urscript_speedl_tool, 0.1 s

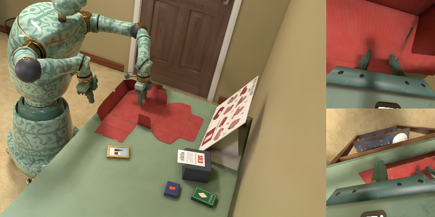R -197 985 1326, 22 97 6, 32 -13 94, 0. L 48 1054 1478, 8 100 -3, 35 0 94, 51. Base. Camera 1830, 9 59 80, 99 -15 0

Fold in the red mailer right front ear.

speedl(in_tool([-0.012, -0.023, 0.147, 0.00, 0.00, 0.00]), a=5) # right
rq_move(255) # right
speedl(in_tool([0.000, 0.000, 0.000, 0.00, 0.00, 0.00]), a=5) # left
rq_move(138) # left
set_base([0.000, 0.000, 0.00])
